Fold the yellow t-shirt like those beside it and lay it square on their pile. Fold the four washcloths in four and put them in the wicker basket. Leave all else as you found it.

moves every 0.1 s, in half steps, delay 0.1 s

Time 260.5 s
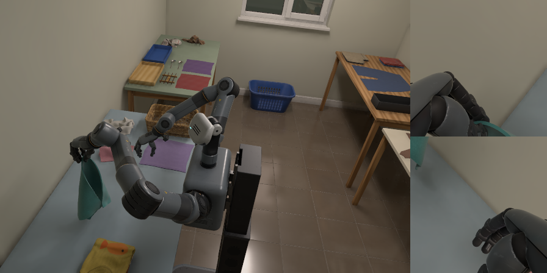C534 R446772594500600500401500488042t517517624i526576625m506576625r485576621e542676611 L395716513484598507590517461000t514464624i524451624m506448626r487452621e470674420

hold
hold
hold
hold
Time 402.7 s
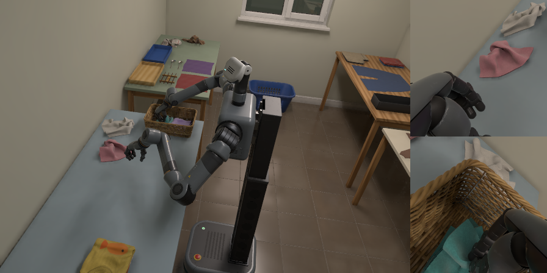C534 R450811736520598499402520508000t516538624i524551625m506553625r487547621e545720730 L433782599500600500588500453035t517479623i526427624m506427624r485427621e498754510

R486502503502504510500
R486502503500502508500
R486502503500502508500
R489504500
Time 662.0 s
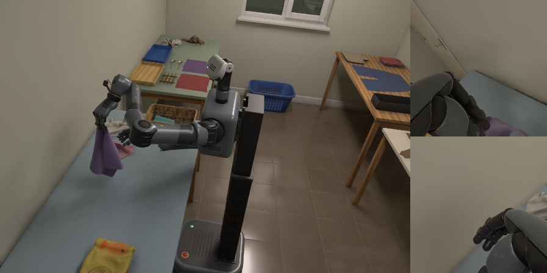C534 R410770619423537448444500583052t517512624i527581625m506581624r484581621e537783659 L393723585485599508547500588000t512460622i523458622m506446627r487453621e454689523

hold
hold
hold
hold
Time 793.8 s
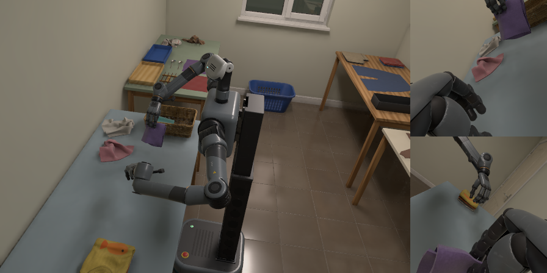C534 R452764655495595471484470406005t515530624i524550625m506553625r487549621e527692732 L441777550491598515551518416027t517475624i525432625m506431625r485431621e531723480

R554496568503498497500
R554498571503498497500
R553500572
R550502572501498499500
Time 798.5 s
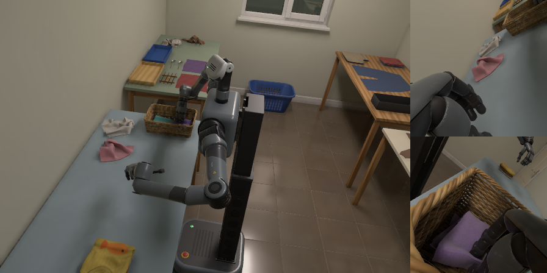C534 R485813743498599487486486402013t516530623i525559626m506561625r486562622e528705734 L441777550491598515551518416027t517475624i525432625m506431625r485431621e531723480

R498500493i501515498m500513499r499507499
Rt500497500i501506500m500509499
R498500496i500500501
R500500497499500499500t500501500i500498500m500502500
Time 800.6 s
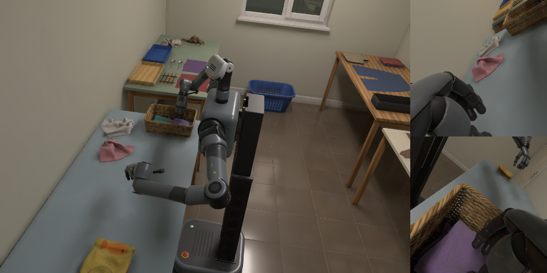C534 R484801742498599488486488402034t516522623i526572625m506573624r485573621e534697734 L441777549491598515551518416027t517475624i525432625m506431625r485431621e531723480

hold
Re508504500
hold
Re513510501
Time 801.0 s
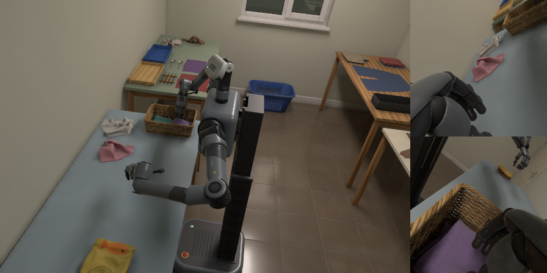C534 R484801742498599488486488402034t516522623i526572625m506573624r485573621e535698734 L441777550491598515551518416027t517475624i525432625m506431625r485431621e531723480

hold
R501500501e516512501
Re516512501
Re516514501
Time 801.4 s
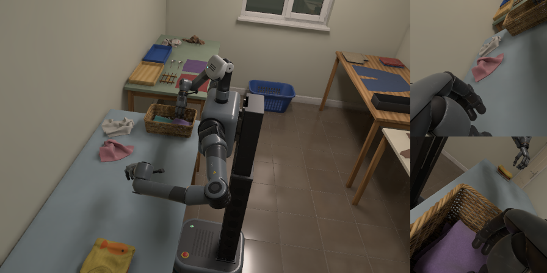C534 R484801743498599488486488402034t516522623i526572625m506573624r485573621e538701734 L441777550491598515551518416027t517475624i525432625m506431625r485431621e531723480

hold
Re513514501
R497498500
Re517514500
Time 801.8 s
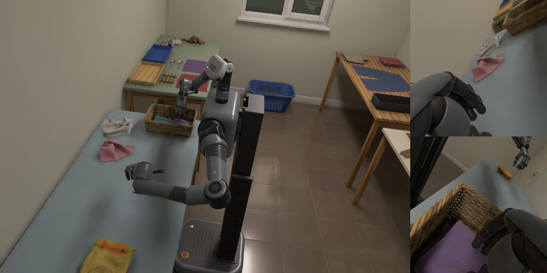C534 R484801742498599488485488402034t516522623i526572625m506573624r485573621e541703734 L441777550491598515551518416027t517475624i525432625m506431625r485431621e531723480

R496498499501498501500e520520499
Re520522499
Re517522500
Re517526500
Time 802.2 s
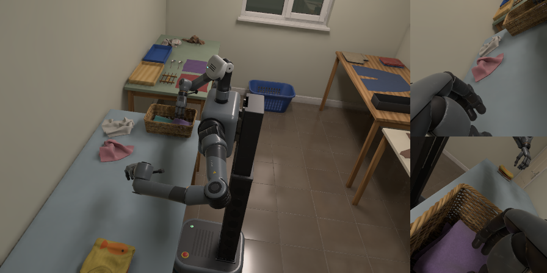C534 R484801743498599488486488402034t516522623i526572625m506573624r485573621e544707734 L441777550491598515551518416027t517475624i525432625m506431625r485431621e531723480

Re520534499
Re520532497
Re521538495
R499498499e518544495
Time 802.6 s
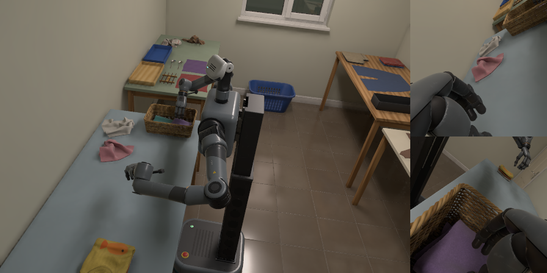C534 R484801743498599489486488402034t516522623i526572625m506572624r485573621e549715734 L441777550491598515551518416027t517475624i525432625m506431625r485431621e531723480

Re518546492
Re518548490
Re514552488
Re510554487
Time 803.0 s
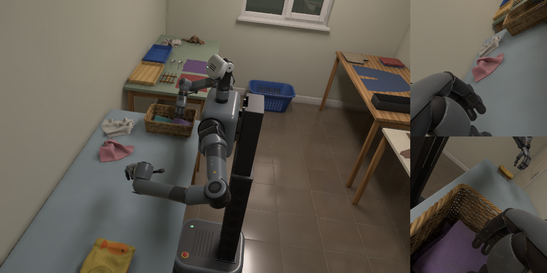C534 R484801743498599489486488402034t516522623i526572625m506572624r485573621e553725731 L441777550491598515551518416027t517475624i525432625m506431625r485431621e531723480

Re507554484
Re505554483
R500498500t501499500i500501500m500501500r500501500e502548483 L499500501t500503500i500497500m500498500r500497500
R501488499e504526490 L492500512t500505500i500495500m500496500r500495500
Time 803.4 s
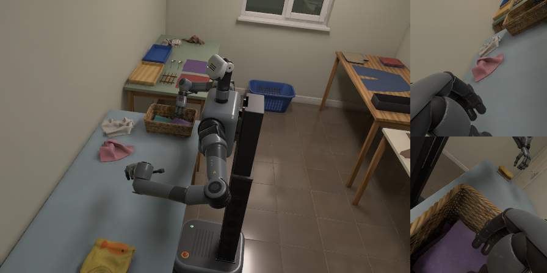C534 R484801743498599489486488402034t516522623i526572625m506573624r485573621e554736728 L441777550491598515551518416027t517475624i525432625m506431625r485431621e531723480

R499474499501502499500 L482500525
R497466497 L475502535r500498500
R496460496503502500500 L470502540500502500500
R494458495504502498500 L469502545
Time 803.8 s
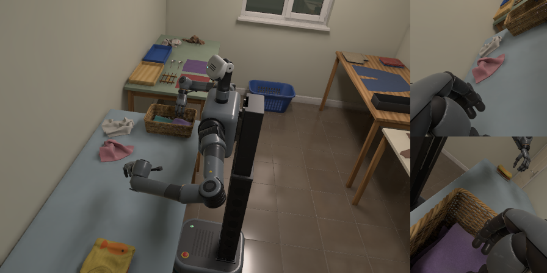C534 R484795742498599490485490402036t517521623i526573625m506573624r485574621e556734728 L437778555491599515551517416036t517480624i526427625m506427625r485426621e521721480

R493456493504504498500 L465504549e439510506
R490456490503506500500 L462504555e431522515
R488456486503510500500 L458504559501502499500
R478454477504518498500 L455506562
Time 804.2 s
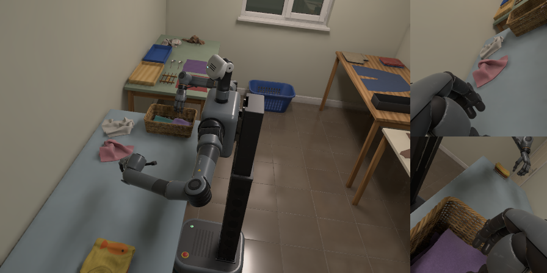C534 R482786741498600493481493402036t517521623i526573625m506573624r485574621e559730729 L429779566491599514550517415036t517480624i526427625m506427625r485426621e506725482

R466454463503524497500 L452508568499504499500
R453456448504528498500 L450510571497504500500
R443460438504530498500e500500500 L448510572497504500500
R439470434504532498500e493504502 L451510569
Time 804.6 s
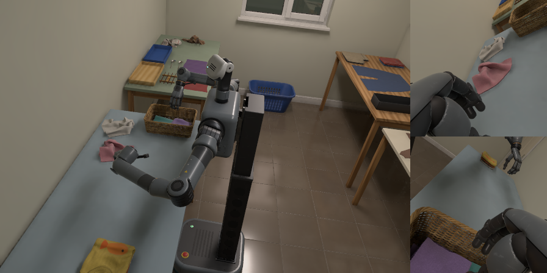C534 R474776732499600497463497407036t517521623i526573625m506573624r485574621e560728729 L418781580493599513549515414036t517480624i526427625m506427625r485426621e489734491

R439482434504532498500 L452512565499502499500
R440494435503534500500 L458512559499502499500
R439504434499534501500 L461512556497502500500
R437510432497534503500 L463514553497500500500
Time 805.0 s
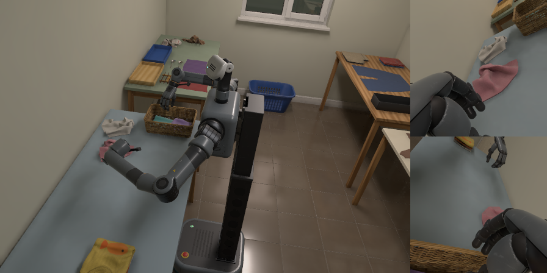C534 R461773718501600501441501419036t517521623i526573625m506573624r485574621e557728730 L408784594495599511547513413036t517480624i526427625m506427625r485426621e476740503

R437514432499536501500 L465514549497500500500
R436518431500536503500e465504505 L464514546
R436520434500534503500e456506505 L466514545497502500500
R436520434499534501500e451508506 L469516545
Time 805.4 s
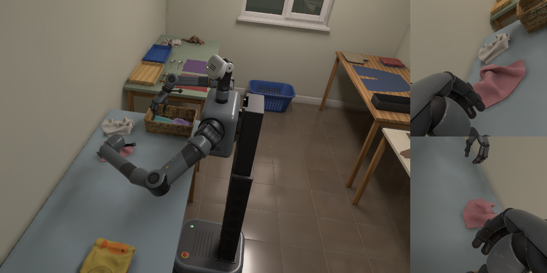C534 R448776703501600500422501437036t517521623i526573625m506573624r485574621e549728731 L400787604495599509547511412036t517480624i526427625m506427625r485426621e468742514

R437522438499534501500e445510503 L470518543499500499500
R440524444500534503500e443518499 L469518542499500499500
R443526446500530503500e446538490 L470518540497500500500
R454524456500522503500e461596463 L477516533497500500500
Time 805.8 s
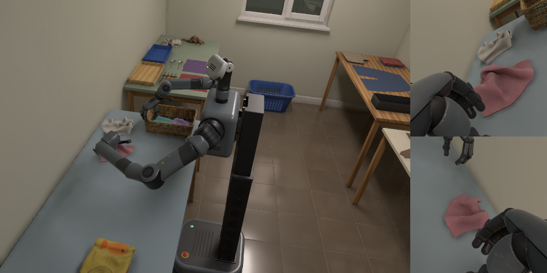C534 R435781690501600500409501458036t517521623i526573625m506573624r485574621e536732731 L393791614497600508546508412036t517480624i526427625m506427625r485426621e462744525

R467522468500518503500e474630437 L484512526
R474524475500518500500e480622426 L488512522
R470526474501518499500e472610413 L485514522499502501500
R461534469503520500500e466608393 L480518527497502500500
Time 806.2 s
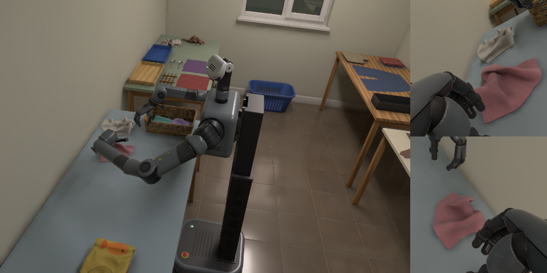C534 R427785683500600499404500471036t517521623i526573625m506573624r485574621e531758716 L389794619497600506546507411036t517480624i526427625m506427625r485426621e459744532

R457542464503522500500e464596384 L477522533
R457544464501522499500e467574389 L478522532499500499500
R461540466500520500500e472552399 L481520529497500500500
R465538470501518501500e478538410 L485518524497500500500
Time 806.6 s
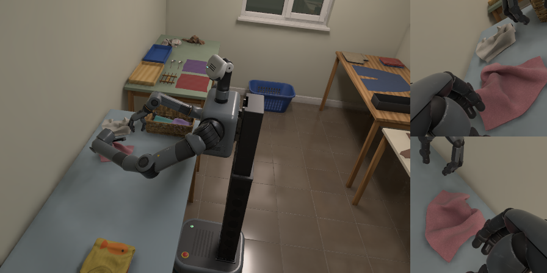C534 R418794676500600499401500487036t517521623i526573625m506573624r485574621e523774693 L385798626498600505545505411036t517480624i526427625m506427625r485426621e456744542

R471534475503516500500e482526420 L485516522
R475532479503514500500e484518435 L488516519
R481524485501510501500e490510458 L489510514500500500500
R491514492500504500500e495504482 L496506507
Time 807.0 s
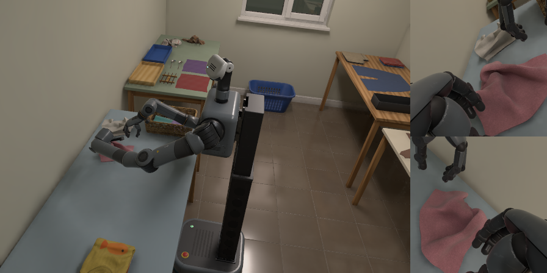C534 R412800671500600499400500499036t517521623i526573625m506573624r485574621e520778679 L382802630498600504545504411036t517480624i526427625m506427625r485426621e455744549

R499502499e498500496
hold
hold
hold
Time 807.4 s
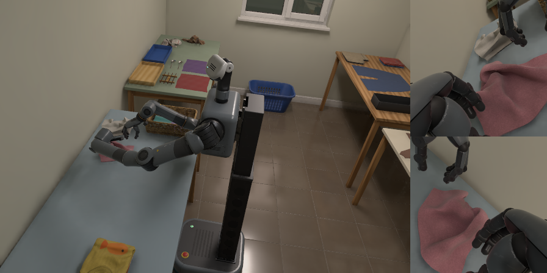C534 R411801671500600499400500500036t517521623i526573625m506573624r485574621e520778679 L381802631498600503545504411036t517480624i526427625m506427625r485426621e455744549

hold
R499500499501498501500
R496496493502496504500
R493492487500492508500
R487486479499488513500e503500508
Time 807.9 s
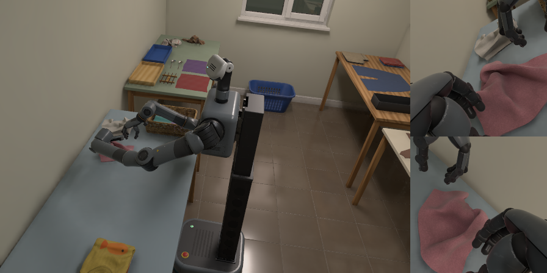C534 R410801670498600500400498498036t517521623i526573625m506573624r485574621e520778679 L381802631498600503545504411036t517480624i526427625m506427625r485426621e455744549

R481482474499486518500e502498513
R478476465499482521500e503498514
R479472458498480526500e506496514
R477466451497478530500e507496515
